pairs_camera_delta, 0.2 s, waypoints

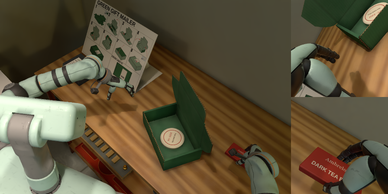R 341 211 1024, -26 42 87, 70 -54 46, 50, tips 12 12 104, 17 74 105, 3 75 105. L -105 -3 1219, 1 65 76, -98 16 -13, 81, tips 12 10 103, 18 -89 104, 4 -90 105. Base. Camera 1865, -1 -65 -76

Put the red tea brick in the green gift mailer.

R: position x=+0 y=+0 z=+0 grip=-15 thumb thumb_x=+1 thumb_y=+23 thumb_z=-5 index index_x=+0 index_y=-15 index_z=-1 middle middle_x=+0 middle_y=-6 middle_z=+0 | L: position x=+15 y=+3 z=-2 rotation rx=+0.0 ry=+1.9 rz=+2.3 thumb thumb_x=+0 thumb_y=+1 thumb_z=+0 index index_x=+0 index_y=+0 index_z=+0 | base forward=+0 left=+0 turn_left=+0.0
